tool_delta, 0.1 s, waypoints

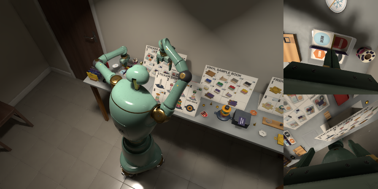R 101 1069 1134, 0 100 0, 72 0 -69, 110. L -269 1381 1497, -2 100 2, 61 0 79, 1. Base. Camera 1455, -6 78 62, 100 7 0

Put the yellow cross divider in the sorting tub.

R500500500 L497500510500502500499 B500500500
